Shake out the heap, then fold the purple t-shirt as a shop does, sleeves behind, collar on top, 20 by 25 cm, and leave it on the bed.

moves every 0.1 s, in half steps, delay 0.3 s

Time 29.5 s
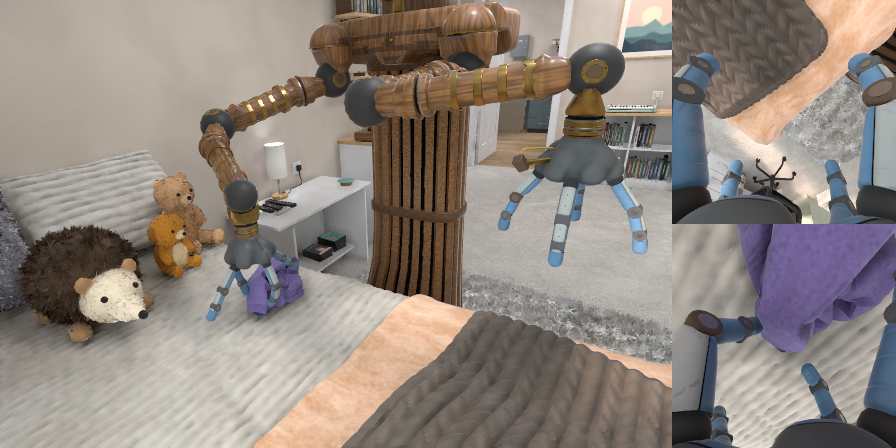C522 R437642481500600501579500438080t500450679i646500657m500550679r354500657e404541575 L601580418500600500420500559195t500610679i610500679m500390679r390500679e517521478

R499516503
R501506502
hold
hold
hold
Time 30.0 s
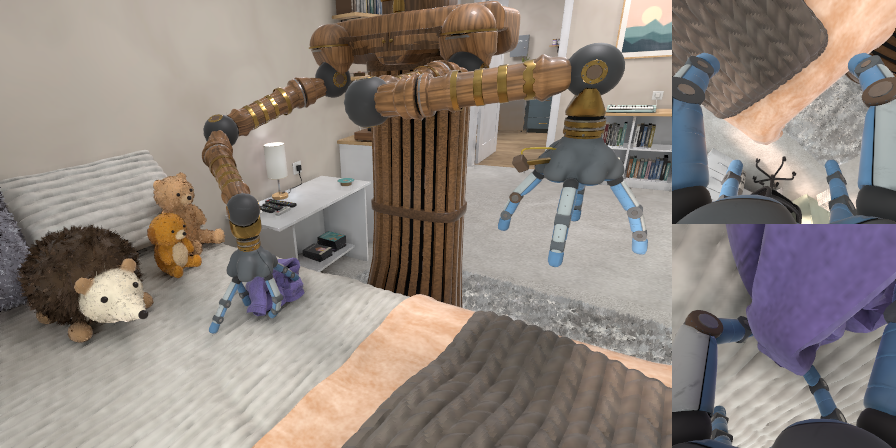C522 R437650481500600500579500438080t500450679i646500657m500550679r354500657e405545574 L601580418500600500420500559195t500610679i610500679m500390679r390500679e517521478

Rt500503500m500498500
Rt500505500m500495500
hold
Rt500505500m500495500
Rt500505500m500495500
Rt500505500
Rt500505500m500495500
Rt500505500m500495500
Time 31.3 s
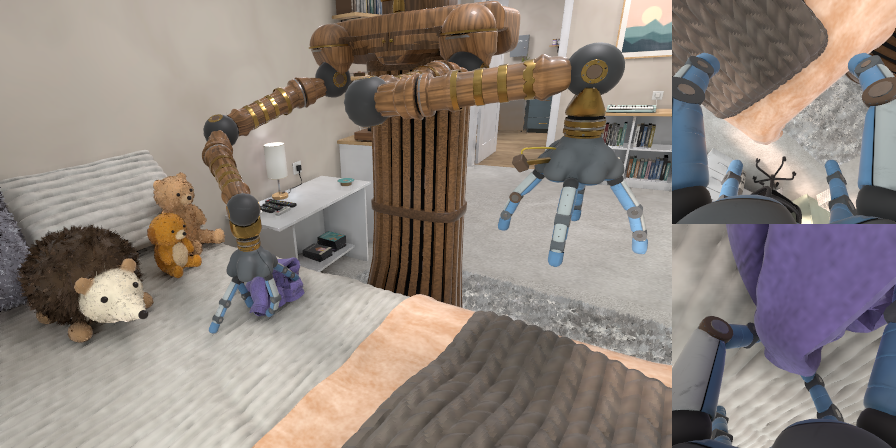C522 R437650481500600500579500438056t500463679i646500657m500538679r354500657e405545574 L601580418500600500420500559195t500610679i610500679m500390679r390500679e517521478

Rt500505500m500495500
Rt500505500m500495500
Rt500505500m500495500
Rt500505500m500495500
Rt500505500m500495500
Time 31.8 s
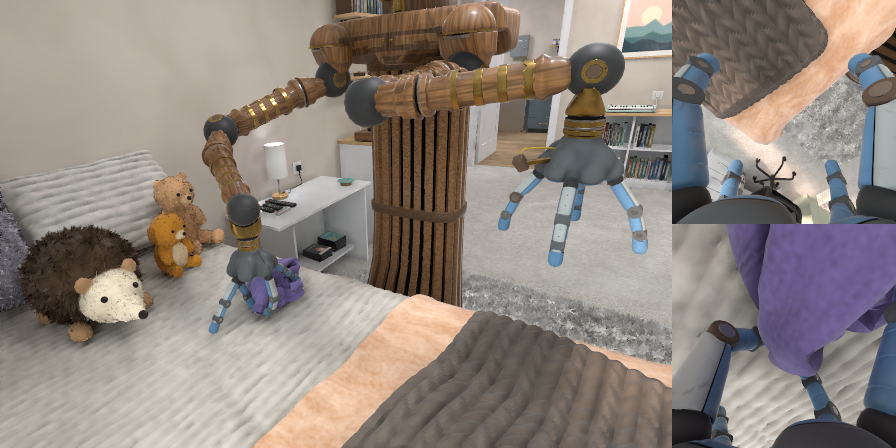C522 R437650481500600500579500438042t500470679i646500657m500532679r354500657e405545574 L601580418500600500420500559195t500610679i610500679m500390679r390500679e517521478

Rt500505500m500495500
Rt500506500m500495500
Rt500506500m500494500
Rt500506500m500494500
Rt500506500m500494500
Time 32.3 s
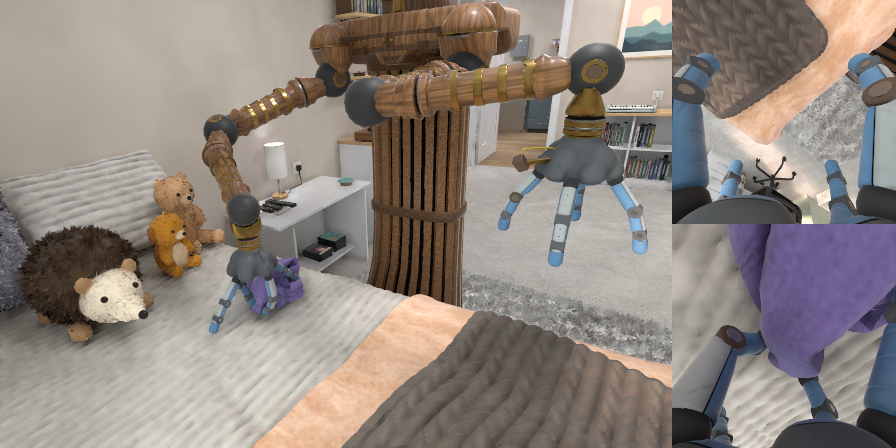C522 R437650481500600500579500438028t500477679i646500657m500525679r354500657e405545574 L601580418500600500420500559195t500610679i610500679m500390679r390500679e517521478

Rt500506499m500494499
Rt500506499m500494499
Rt500506499m500494499
R499502503t500505500m500495500
Rt500505500m500494500
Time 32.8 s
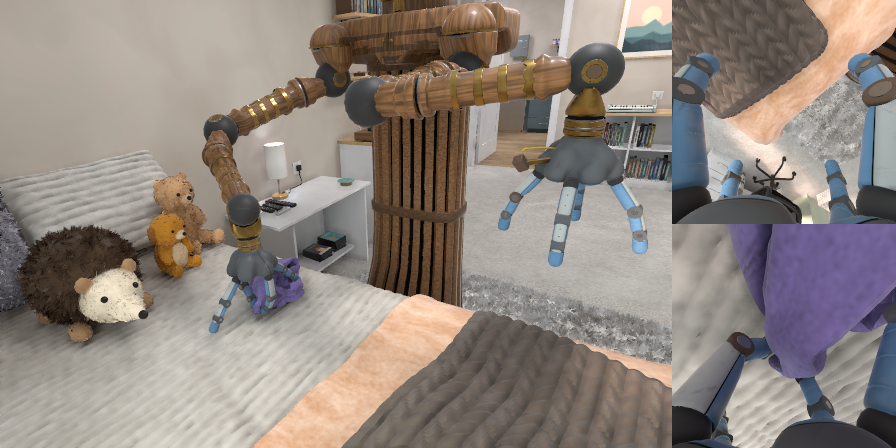C522 R437650481500600500579500438012t500486679i646500657m500518679r354500657e405545574 L601580418500600500420500559195t500610679i610500679m500390679r390500679e517521478

Rt500506499m500493499
Rt500508496i499500501m500490495r501500501
Rt500521487i494500505m500472482r506500505
Rt500531478i493500506m500458467r507500506
Rt500534475i492500506m500454462r508500506
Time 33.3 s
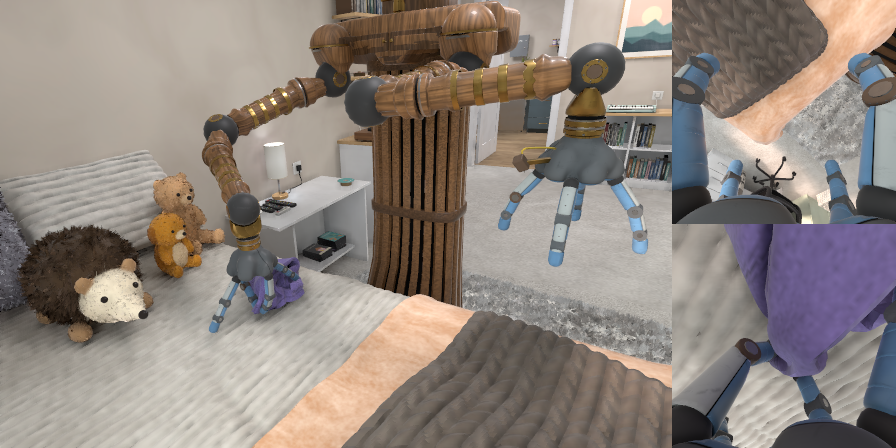C522 R437650480500600500579500438005t500490681i646500657m500514681r354500657e405545574 L601580418500600500420500559195t500610679i610500679m500390679r390500679e517521478

Ri492500506r508500506
Ri492500506r508500506
Ri492500506r508500505
Ri492500505r508500505
Ri492500505r508500505
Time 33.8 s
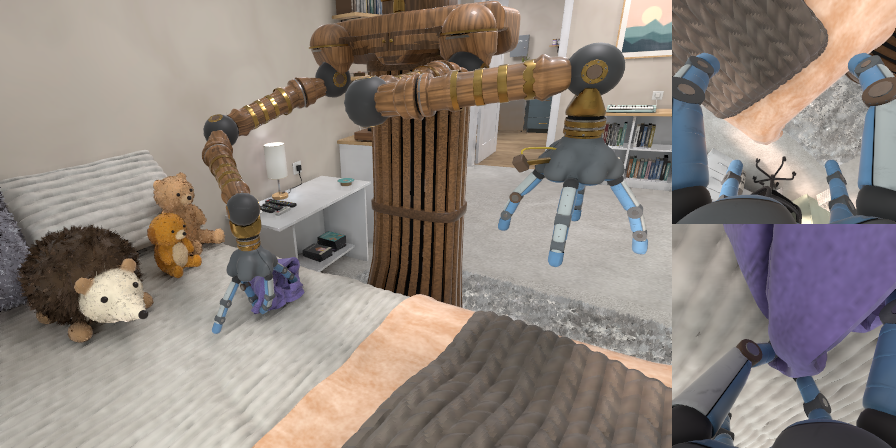C522 R437650481500600500579500438001t500492680i638500664m500513680r363500664e405545574 L601580418500600500420500559195t500610679i610500679m500390679r390500679e517521478

Ri492500505r508500505
Ri492500505r509500505
Ri492500505r509500504
Ri492500504r507500503
Rr505500502
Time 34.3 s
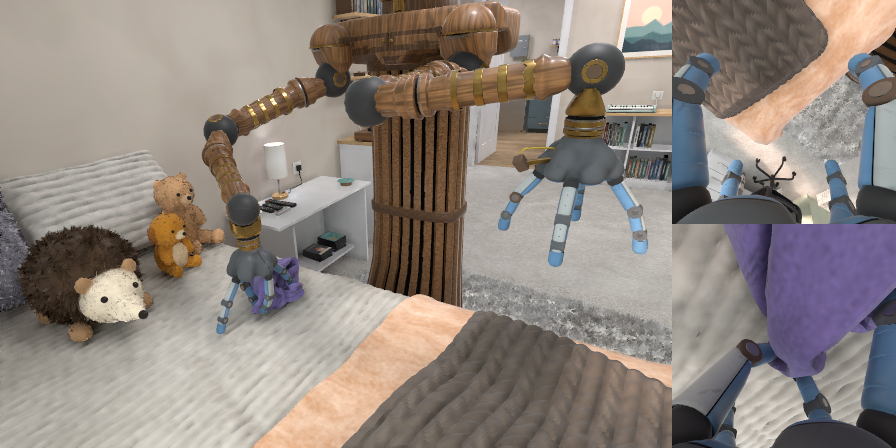C522 R437650481500600500579500438001t500492680i628500670m500513680r374500672e405545574 L601580418500600500420500559195t500610679i610500679m500390679r390500679e517521478

hold
Ri494500503
Ri494500503
hold
hold
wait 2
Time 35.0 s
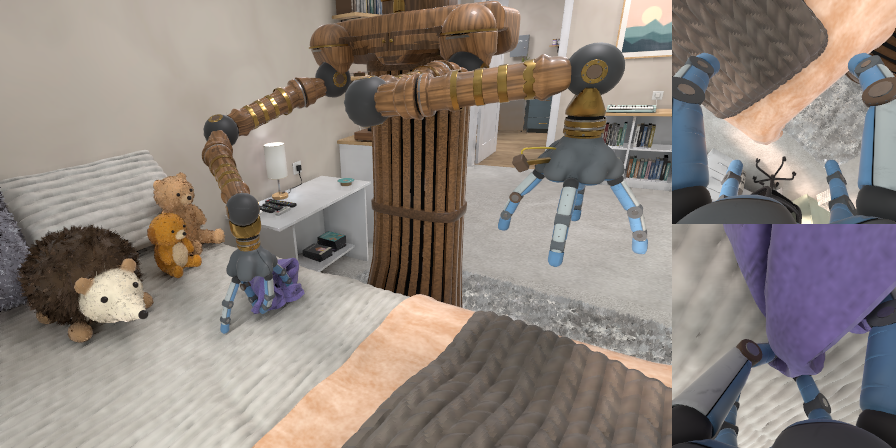C522 R437650481501600500579500438001t500492680i620500675m500513680r384500677e405545574 L601580418500600500420500559195t500610679i610500679m500390679r390500679e517521478

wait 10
R501488504
R499472506
R499454506
R503442508
R504428509e486456504
R504420509e487450502
R503418512e486448504
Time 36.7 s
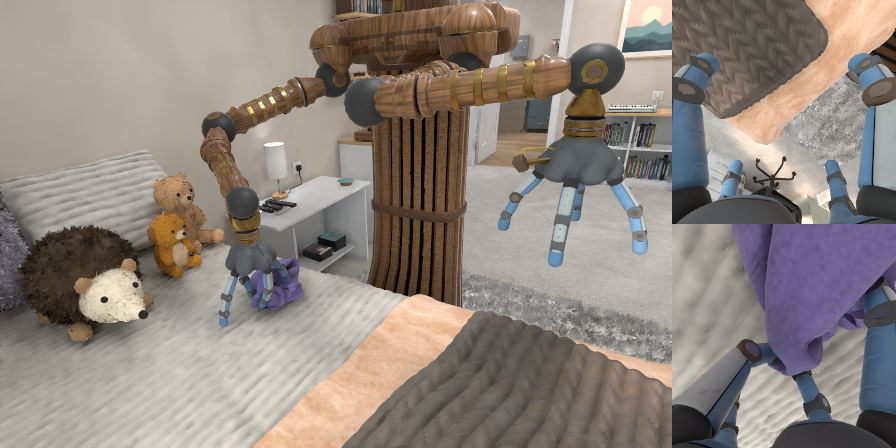C522 R437644481500600500579500438001t500492680i617500677m500513680r384500677e404542576 L601580418500600500420500559195t500610679i610500679m500390679r390500679e517521478

R506420513
R509418513
R510418515
R510418515e494450502
R510418515e496450501
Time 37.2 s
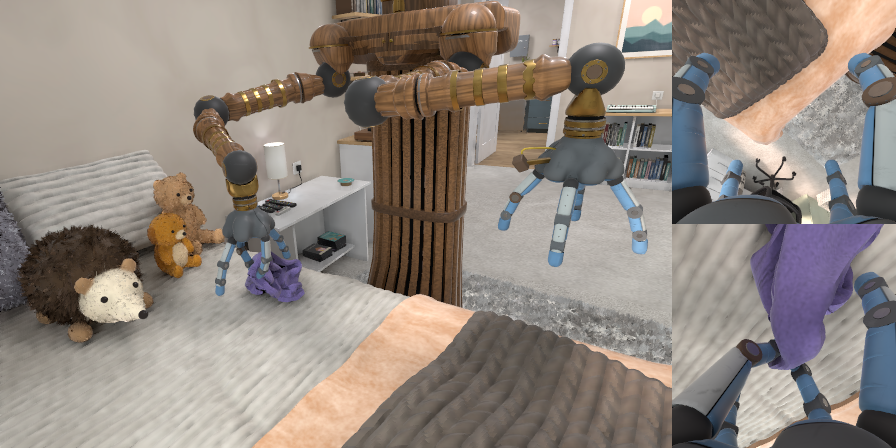C522 R438622484500600499579500438001t500492680i616500677m500513680r384500677e399530579 L601580418500600500420500559195t500610679i610500679m500390679r390500679e517521478

R510418515e494452506
R509418513e497454502
R508418512e500454500
R508418512e502452499
R507416507
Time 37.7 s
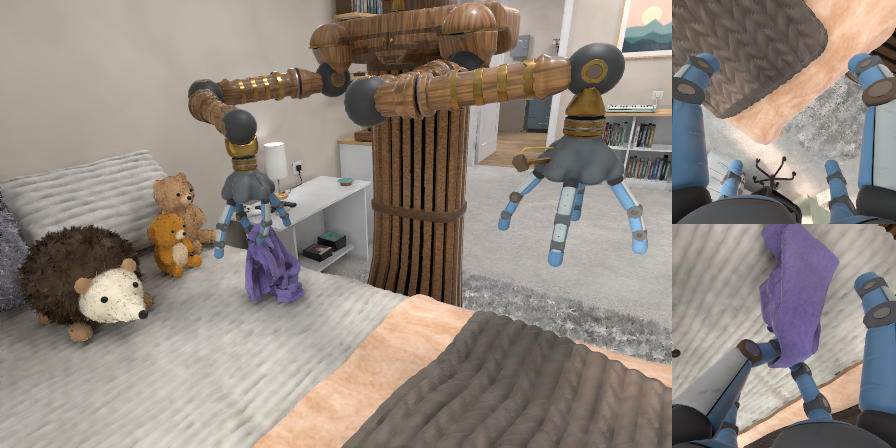C522 R440599488500600499579500438001t500492680i616500677m500513680r384500677e396517582 L601580418500600500420500559195t500610679i610500679m500390679r390500679e517521478

R505416504
R502418503
R501418502e508452494
R503418501e510450493
R503416501e512452492
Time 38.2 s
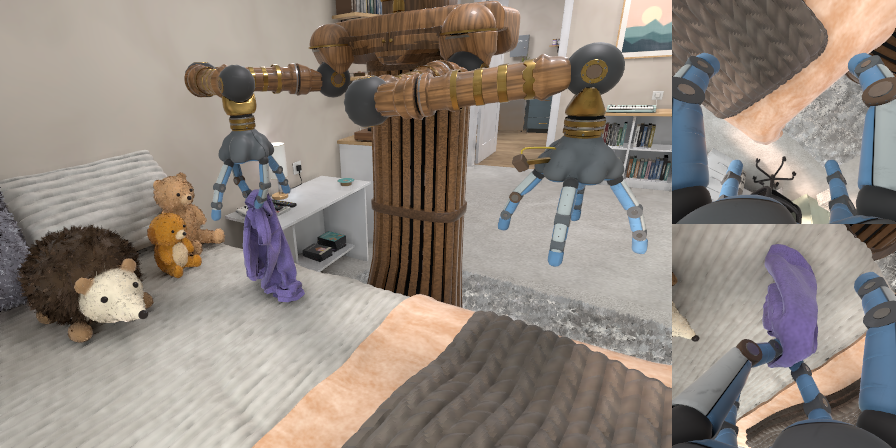C522 R442575490500600499579500438001t500492680i616500677m500513680r384500677e396504584 L601580418500600500420500559195t500610679i610500679m500390679r390500679e517521478

R504418499e513454491
R506418501e515454490
R504416499
R504416499
R506418498e520456487
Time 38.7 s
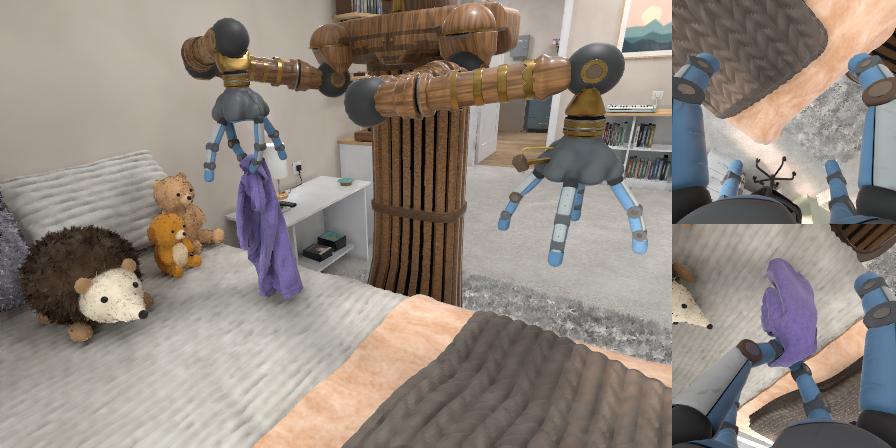C522 R442552490500600500579500438001t500492680i616500677m500513680r384500677e398491584 L601580418500600500420500559195t500610679i610500679m500390679r390500679e517521478

R506418498e522454486
R506418498e523456484
R506418498e525458483
R508418497e527458482
R509418499e528458481
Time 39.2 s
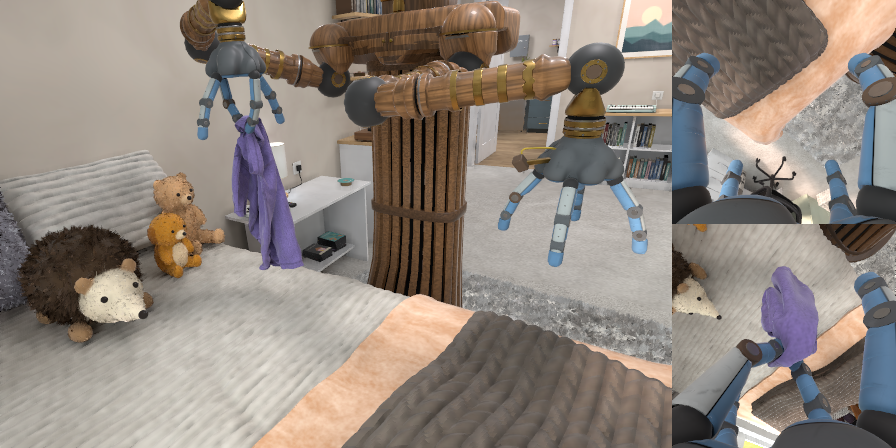C522 R444528489500600500579500438001t500492680i616500677m500513680r384500677e402479582 L601580418500600500420500559195t500610679i610500679m500390679r390500679e517521478

R508418497e532458479
R509418496e534458480
R509418496e536458478
R509420496e538460477
R508428497
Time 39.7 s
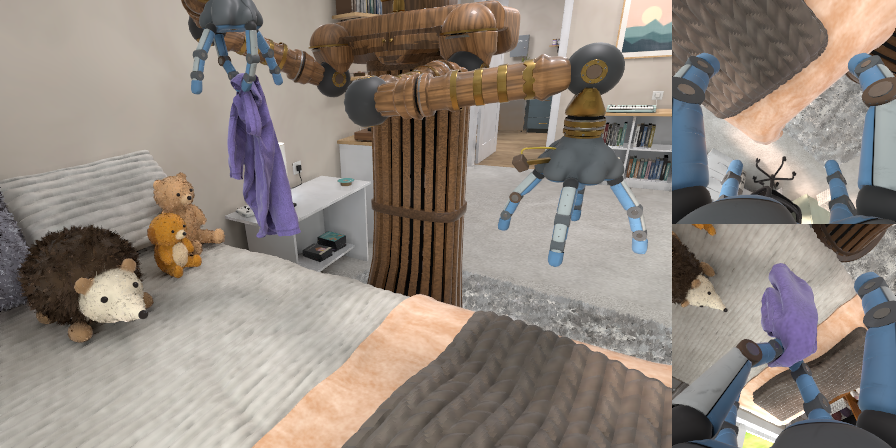C522 R445504487500600500579500438001t500492680i616500677m500513680r384500677e408467580 L601580418500600500420500559195t500610679i610500679m500390679r390500679e517521478

R509436499
R506452498
R503466501
R502484503
R501496504
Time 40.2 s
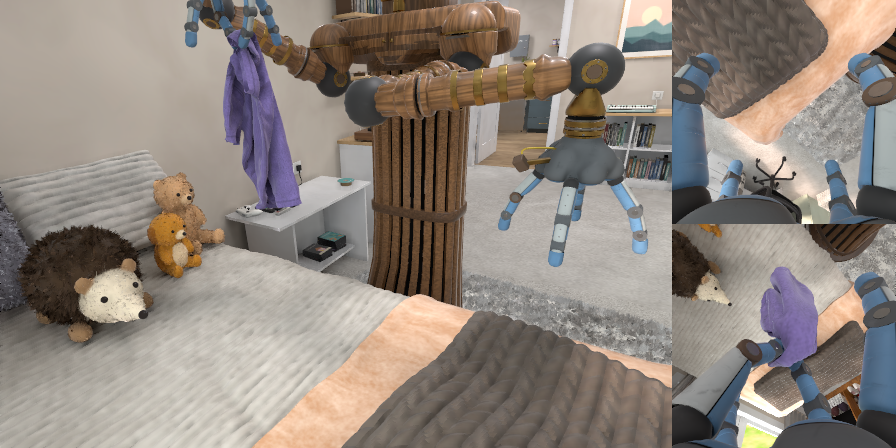C522 R448483485500600500579500438001t500492680i616500677m500513680r384500677e417457576 L601580418500600500420500559195t500610679i610500679m500390679r390500679e517521478

hold
hold
hold
hold
hold
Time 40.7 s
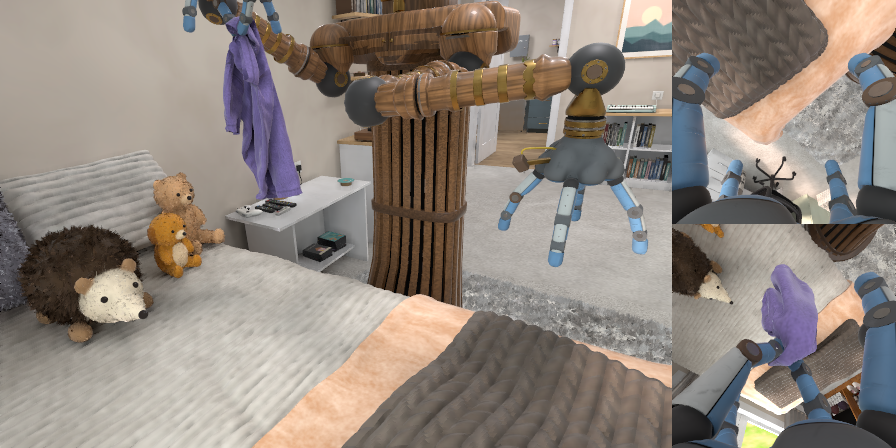C522 R448478485500600500579500438001t500492680i616500677m500513680r384500677e419455574 L601580418500600500420500559195t500610679i610500679m500390679r390500679e517521478

hold
hold
hold
hold
hold
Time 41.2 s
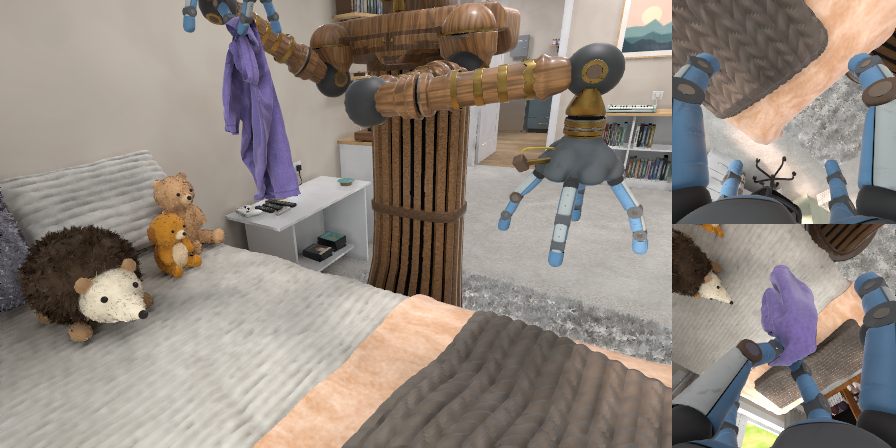C522 R448478485500600500579500438001t500492680i616500677m500513680r384500677e419455574 L601580418500600500420500559195t500610679i610500679m500390679r390500679e517521478

hold
hold
R496558491e489522491
R492626474e471556486
R485702474e447598489
R483750482e437624499
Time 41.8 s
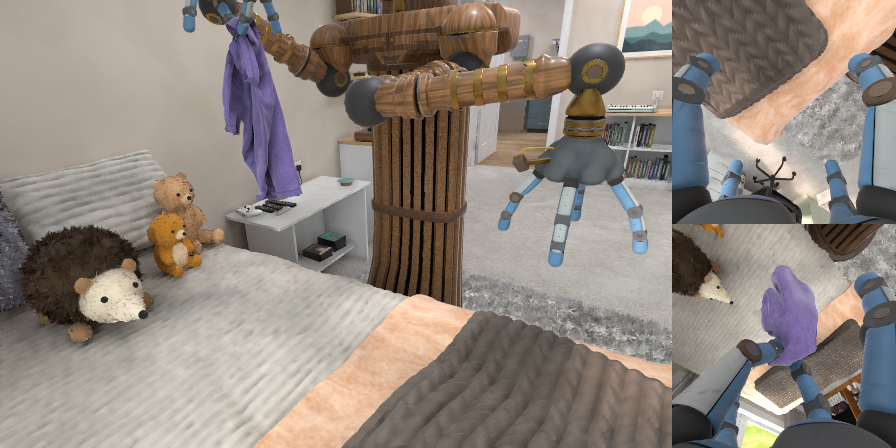C522 R448479485500600500579500438001t500492680i616500677m500513680r384500677e419455574 L601580418500600500420500559195t500610679i610500679m500390679r390500679e517521478

R489684495e458592499
R498562504
R504414507
R506298506e555404482
R508296504e567398477
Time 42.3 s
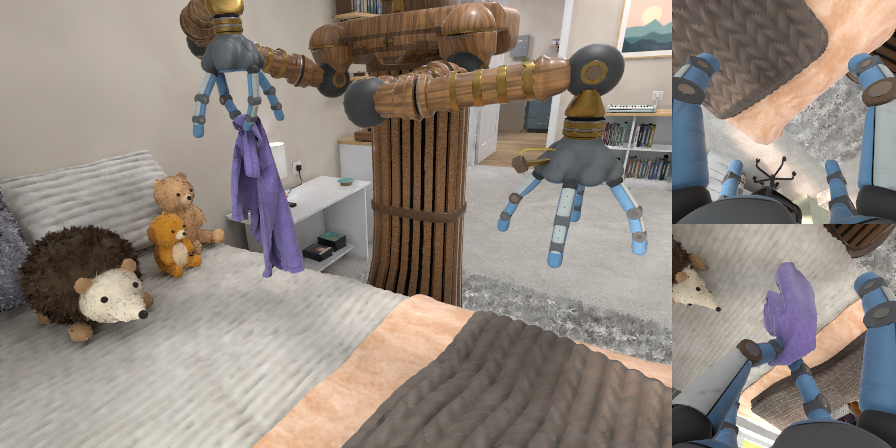C522 R445528479500600501579500438001t500492680i616500677m500513680r385500677e407478574 L600580417500600501420500559195t500610679i610500679m500390679r390500679e517521478

R507396503e543448481
R497530499e499514491
R490662499e456576503
R492724503e442608507
R499650506e465574502
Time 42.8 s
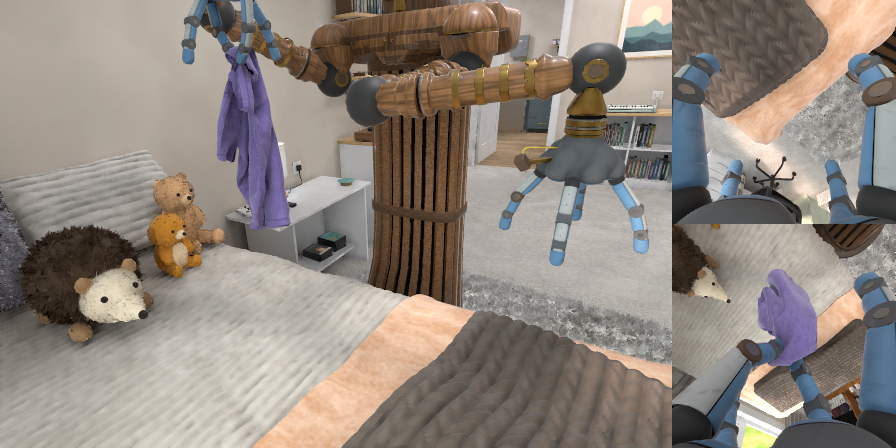C522 R447494480500600499579500438001t500492680i616500677m500513680r385500677e416462572 L602580418500600500419500559195t500610679i610500679m500390679r390500679e517521478

R504528507e495514496
R506386506e529446490
R505284504e563398480
R508312504e564410477
R505418504
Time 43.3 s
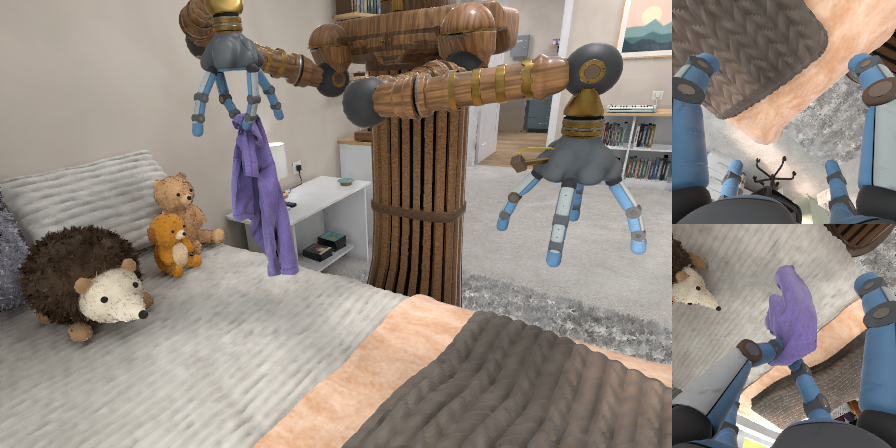C522 R444524479500600500579500438001t500492680i616500677m500513680r385500677e407478574 L600580418500600500420500559195t500610679i610500679m500390679r390500679e517521478

R496560501
R492684498e449588503
R492720503e447600507
R500628507
R506532508
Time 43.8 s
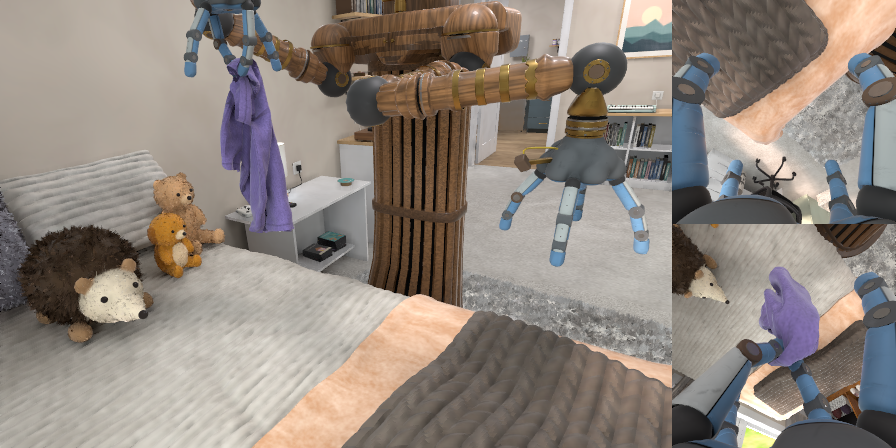C522 R446512479499600500579500438002t500492680i616500677m500513680r385500677e410472573 L601580418500600500419500559195t500610679i610500679m500390679r390500679e517521478

R507496507
hold
R500502500
R497504499
hold
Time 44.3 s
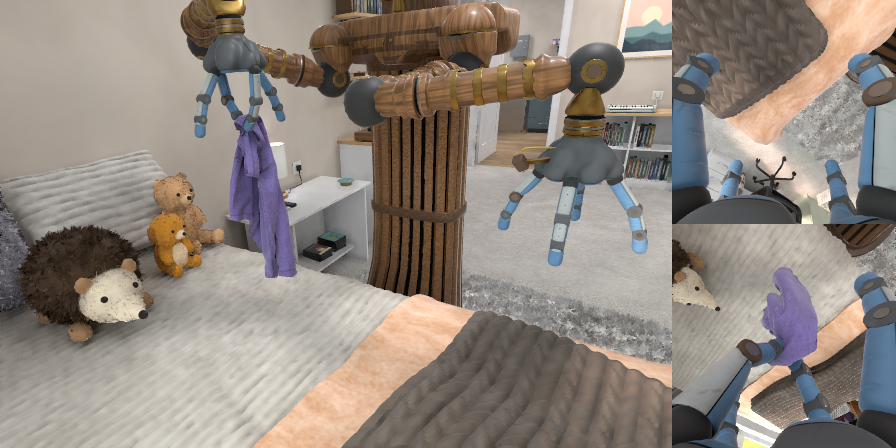C522 R446527480500600500579500438002t500492680i616500677m500513680r385500677e406479575 L601580418500600500419500559195t500610679i610500679m500390679r390500679e517521478

hold
hold
hold
hold
hold
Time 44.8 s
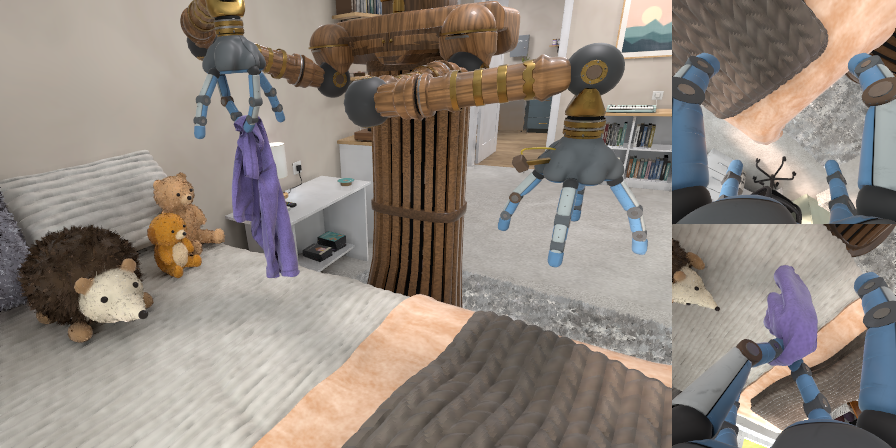C522 R445528479500600500579500438002t500492680i616500677m500513680r385500677e406479574 L601580418500600500420500559195t500610679i610500679m500390679r390500679e517521478

hold
hold
hold
hold
hold
R499502503500506500500
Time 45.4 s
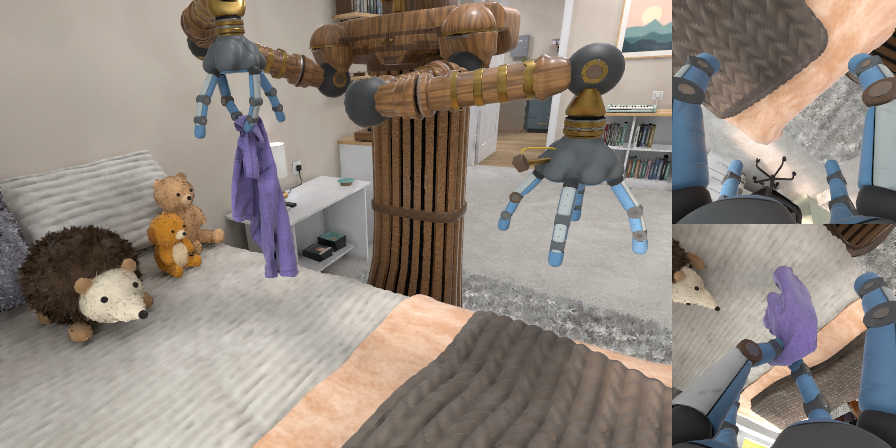C522 R445528479500600500579500438002t500492680i616500677m500513680r385500677e406479574 L601580418500600500420500559195t500610679i610500679m500390679r390500679e517521478

R498504501500512500500
R499504498500518500500
R499506498500522500500
R499506498500526500500
R497508499500530500500e506492494
R497508499500532500500
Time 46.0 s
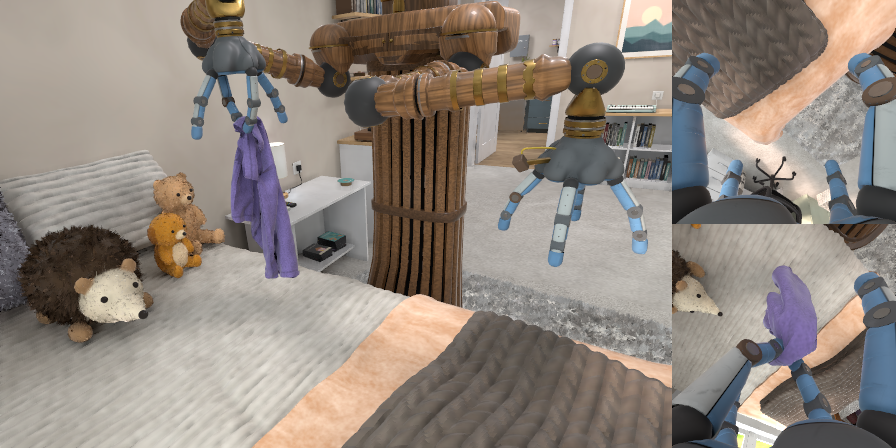C522 R445529479500600500571500430002t500492680i616500677m500513680r385500677e407479574 L601580418500600500420500559195t500610679i610500679m500390679r390500679e517521478

R499508498500532500500
R498508497500532500500
R498508497499530498500
R497508499499530498500e505494497
R497508499500532500500
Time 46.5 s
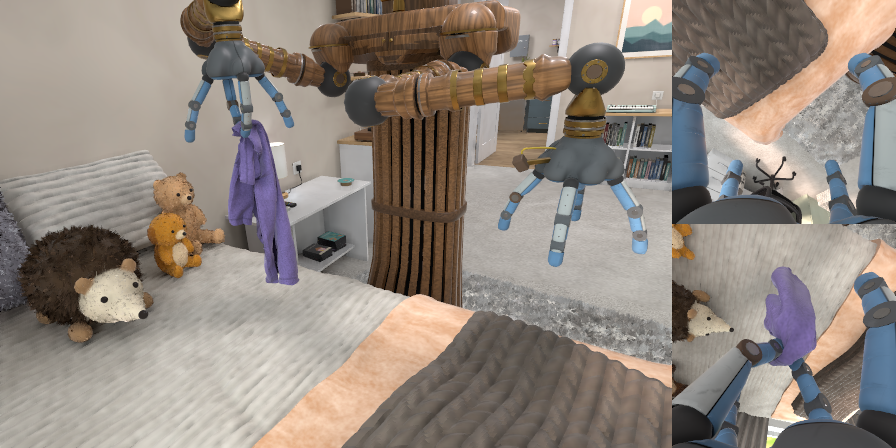C522 R444531477500600501548501412001t500492680i616500677m501513680r385500677e407478574 L601580418500600500420500559195t500610679i610500679m500390679r390500679e517521478

R499506498498532501500
R498508497498530501500
R496508498500530500500
R497508499499532498500
R497508499499532498500e506494494
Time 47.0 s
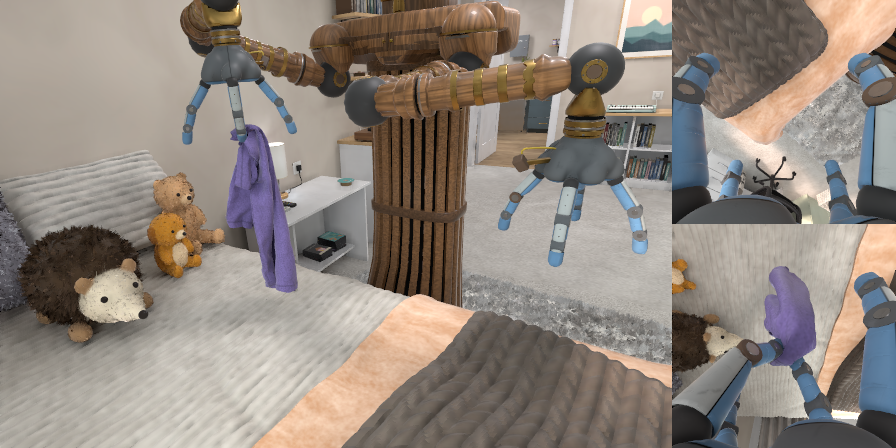C522 R443533476500600500519500402001t500492680i616500677m503512680r385500677e408477574 L601580418500600500420500559195t500610679i610500679m500390679r390500679e517521478

R496508498500530500500
R498506497500530500500
R499508498500532500500
R497510499500532500500
R496508498498530501500e507494493
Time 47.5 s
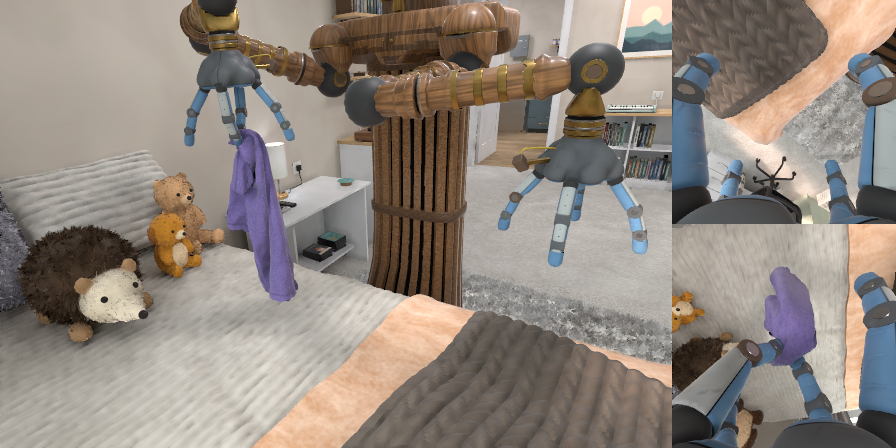C522 R442535474500600500489500401001t500492680i616500677m504512680r385500677e408476573 L601580418500600500420500559195t500610679i610500679m500390679r390500679e517521478

R498506497498526501500e507492493
R500506500500524500500
R498506501500520500500
R498504501499514498500
hold
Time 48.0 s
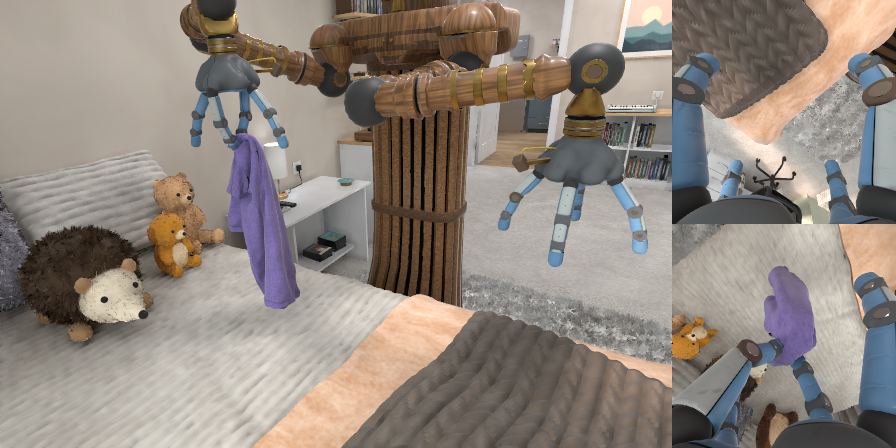C522 R442537473500600500461500408001t500492680i616500677m504512680r385500677e409475572 L601580418500600500420500559195t500610679i610500679m500390679r390500679e517521478

hold
R501500504500500500500
hold
hold
hold
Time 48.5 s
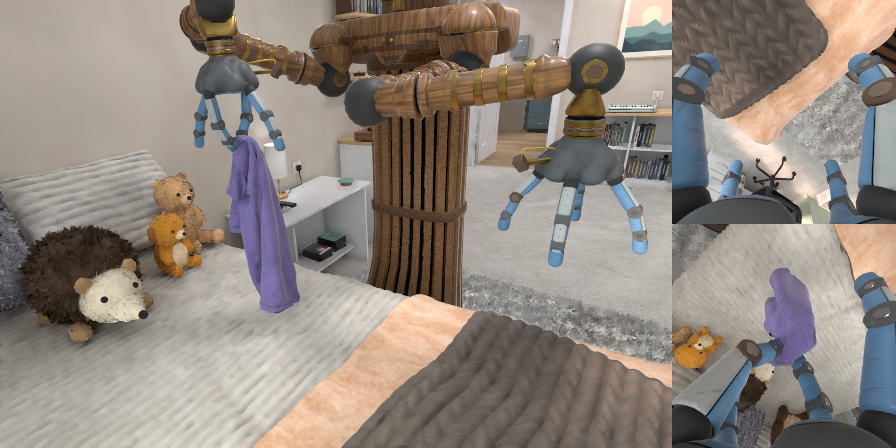C522 R441538473500600500453500412001t500492680i616500677m505512680r385500677e409475572 L601580418500600500420500559195t500610679i610500679m500390679r390500679e517521478

hold
hold
hold
hold
hold
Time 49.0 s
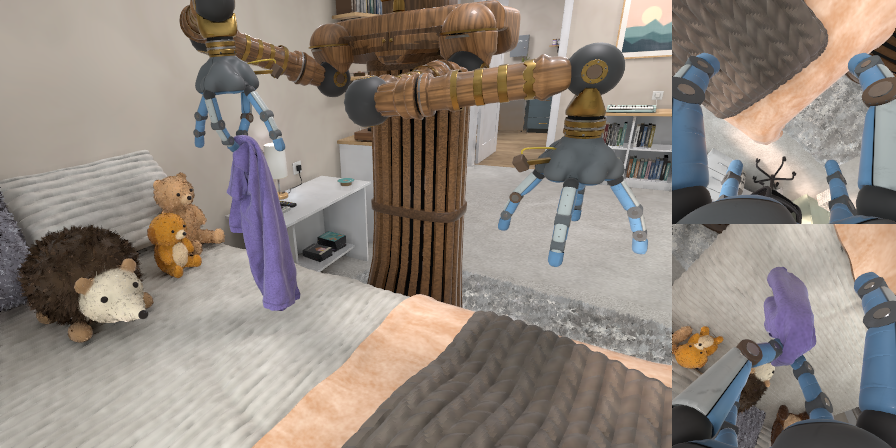C522 R441538473500600500453500412001t500492680i616500677m505512680r385500677e409475572 L601580418500600500420500559195t500610679i610500679m500390679r390500679e517521478

hold
hold
hold
hold
hold
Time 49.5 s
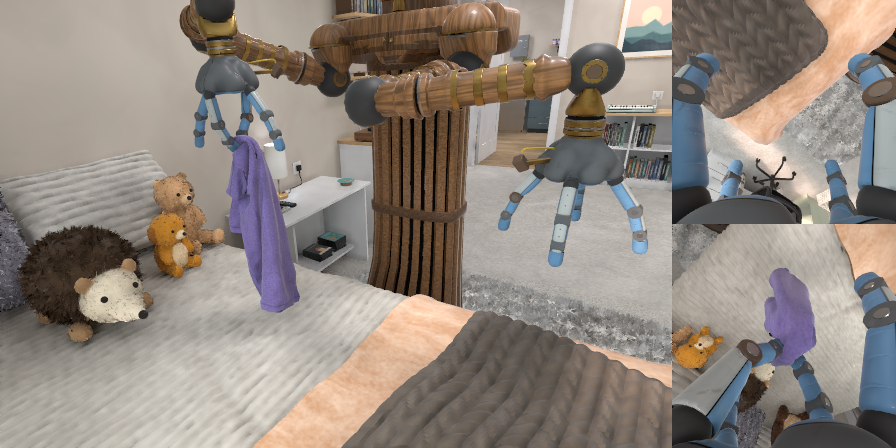C522 R441538473500600500453500412001t500492680i616500677m505512680r385500677e409475572 L601580418500600500420500559195t500610679i610500679m500390679r390500679e517521478

hold
hold
hold
Li507500497r493500497
Li520500491r481500491
Li526500487r474500487
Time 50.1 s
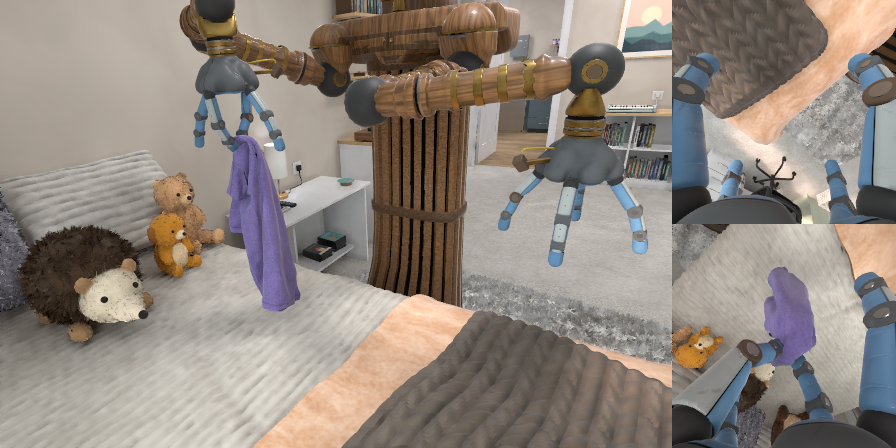C522 R441538473500600500453500412001t500492680i616500677m505512680r385500677e409475572 L601580418500600500420500559195t500610679i610500679m500390679r390500679e517521478

Li523500487r477500487
Li516500489r484500489
Li512500491r488500490
Li508500493
hold
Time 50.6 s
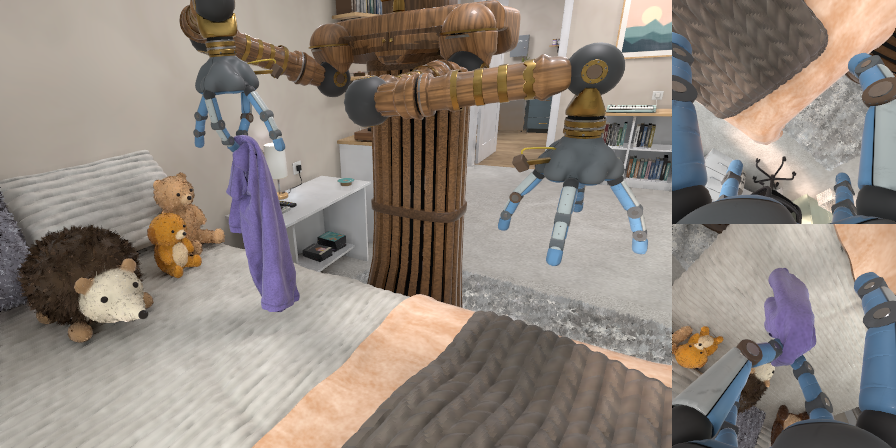C522 R441538473500600500453500412001t500492680i616500677m505512680r385500677e409475572 L601580418500600500420500559195t500610679i636500666m500390679r364500666e517521478

hold
R499500503500494500500 L496500505498502504500t500497500m500503500
R499500503500488500500 L493500507497504507500t500491500m500509500
R499500503500482500500 L489498509495506511500t500488500m500512500
R499500503500476500500e504504492 L484498513494508513500t500489500m500511500
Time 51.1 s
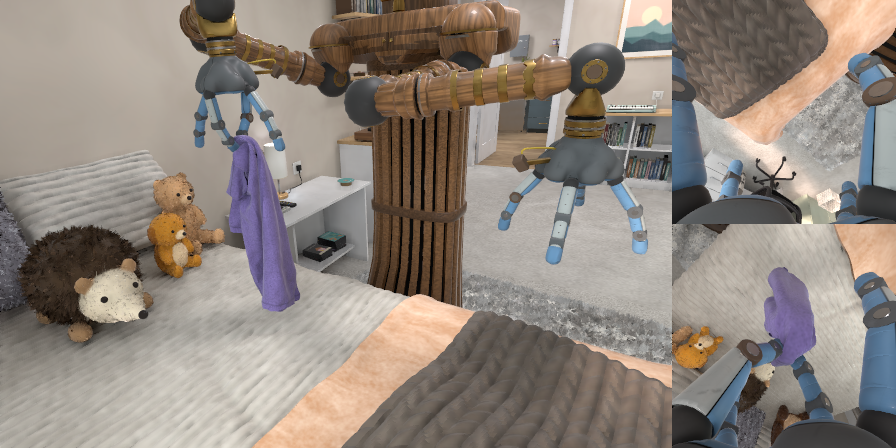C522 R441538473500600500454500411001t500492680i616500677m505512680r385500677e409475572 L601580418500600500420500560195t500610679i643500660m500390679r355500658e517521478

R499500503500472500500 L481500515493510519500t500492500m500511500
R499500503498468501500e503504491 L477500516492512520500t500495500m500511500e502448496
R499500503498466501500 L477498516492512520500t500495500m500511500e502428499
R499498506500468500500 L472498516493512519500t500494500m500511500e504440499
R499500506500468500500 L471498517493512519500t500493500m500511500e506460498
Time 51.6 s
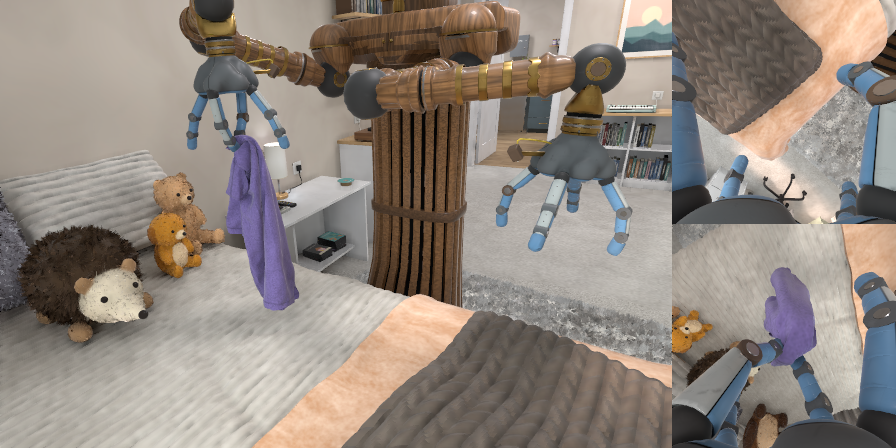C522 R441538473500600500474501403001t500492680i616500677m504512680r385500677e409476572 L596580420486599495425493566168t500594679i643500661m500407679r354500658e517517477

R499500503500466500500 L471498517493512522500t500492500m500511500e508454497
R498500501500466500500 L471498517493512522500t500492500m500512500e511440498
R499500503500468500500 L468500517493512519500t500492500m500512500e512448499
R499498503500468500500 L468500517493512519500t500492500m500512500e514444500
R498500504500466500500 L466500518492512520500t500492500m500512500e522438497
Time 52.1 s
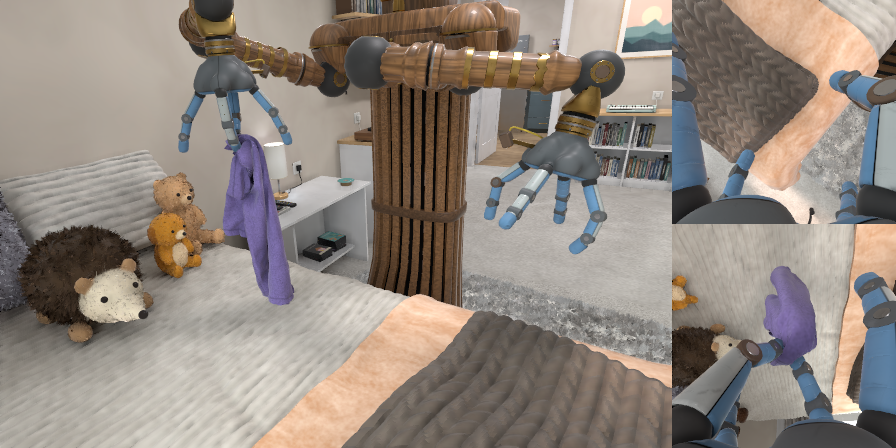C522 R440537473500600500507500400001t500492680i616500677m503512680r385500677e408478572 L587579424467594490436485575142t500584679i643500661m500423679r354500658e518502477

R499500503500466500500 L464500519493512522500t500492500m500512500e519452497
R499498503500466500500 L464500519494512521500t500492500m500512500
R499500503500466500500 L463500517493512519500t500489500m500512500
R499500503500468500500 L461500517492512520500t500488500m500513500
R499500506500468500500 L462502518493512522500t500488500m500506500
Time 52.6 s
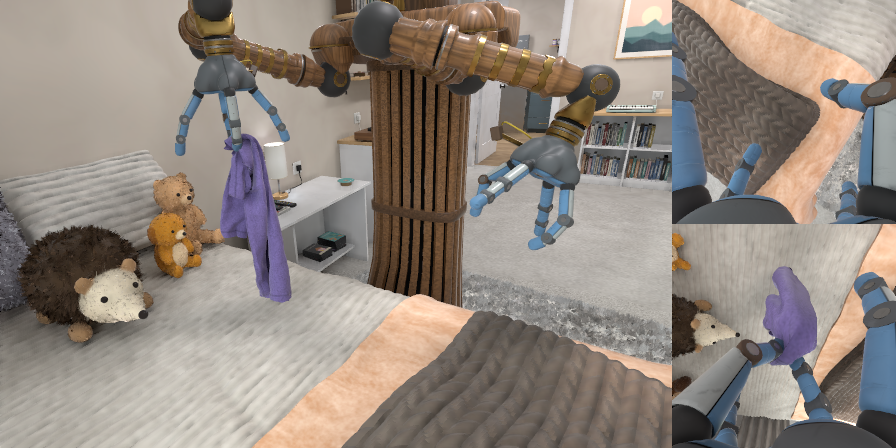C522 R440537473500600500539500408001t500492680i616500677m503512680r385500677e408480571 L577579428448585489449480583112t500572679i643500661m500441679r354500658e523487476

R499500506498466501500e501504494 L462502518493512522500t500487500m500506500e511488495
R499500503498466501500 L460502519492512520500t500487500e517472496
R499498503500468500500 L458500520492512520500t500498499m500503499e526458495
R499500503500468500500 L457500519494512521500t500492497i501500499m500514496r503500503e518472495
R499500503500466500500 L457502519494512521500t500497500i503500497m500501500r499500500e511492495
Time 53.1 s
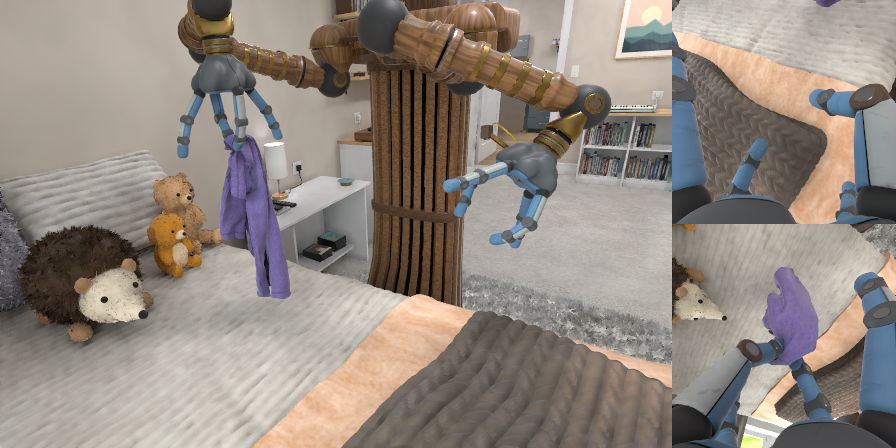C522 R439537473500600500570500428001t500492680i616500677m501512680r385500677e407483571 L564579433430571490464478591078t500552679i643500661m500454679r354500658e527483475

R498500504500466500500 L454504518492512520500t500494499m500507498r501500501e505502497
R498500504500466500500 L454502518492512520500t500485495i500500499m500518492r505500504e501506497
R498500504500466500500 L456502520492512520500t500499501i505500496m500495501r499500499e501506497
R499500503500468500500 L456502520492512520500t500502502i503500497e502506496
R501500504501468502500 L453502519493514522500i503500497r491500492e496508498
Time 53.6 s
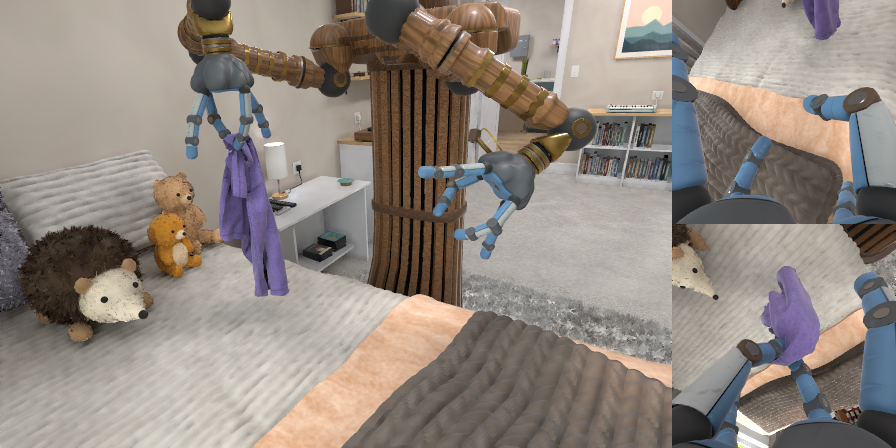C522 R439537473500600500588500452001t500492680i616500677m500512680r385500677e407484571 L552578437418557493478480595064t500545678i642500661m500461677r356500659e530480473

R501498504501466502500 L453502519494514521500i505500496r495500496e499508498
R499500503500466500500 L453504519492512520500i505500496e499506498
R499500503500466500500 L450502519492512520500i508500493e505498497
R498500504500466500500 L448502520493512522500i504500496e514488493
R498500504500468500500 L451502520492512520500e516490492
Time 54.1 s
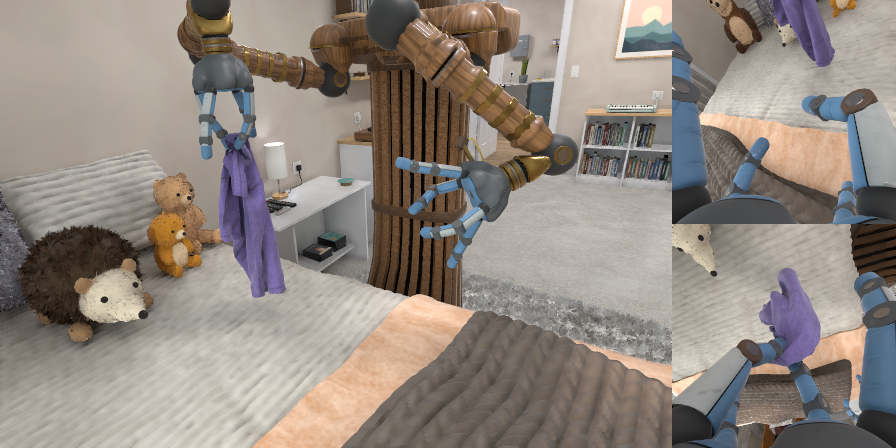C522 R439536473500600500599500483001t500492680i616500677m499513680r385500677e406486571 L538578442408540500493484598069t500544679i640500662m500456679r354500658e530483472

R499498503500468500500 L451502520492512520500e516492492
R501498504500466500500 L448504520493512519500e512498492
R499500503500466500500 L450504519493512519500e513500491
R499500503500468500500 L448502520493512519500e510500493
R499500503500468500500 L444504520494508513500e493500504
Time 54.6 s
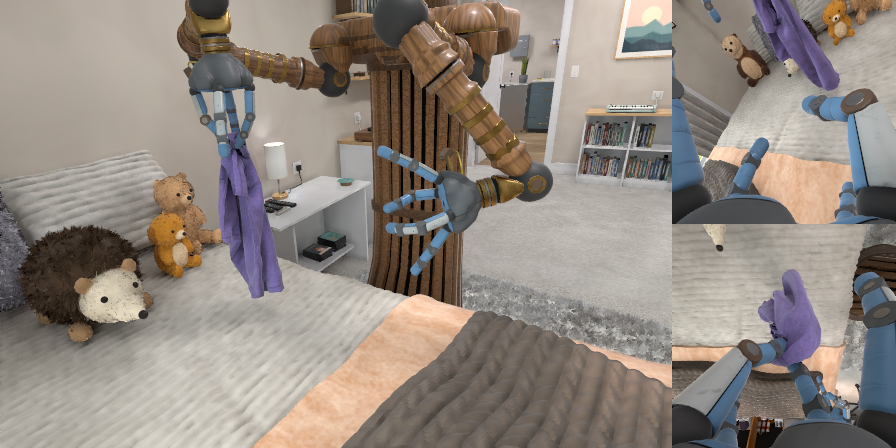C522 R438536473500600501599500516001t500492680i616500677m497513680r385500677e406487570 L523578447403522509507492599069t500545679i646500658m500455679r354500657e533482470

R498500504500466500500 L439504524497504507500e474496519
R499500506500466500500 L436506526e456500532
R499500506500466500500 L434508527e446504541
R498498504498468501500e504486499 L435510524e445508544
R499498503498468501500e505474504 L435512524e448510544
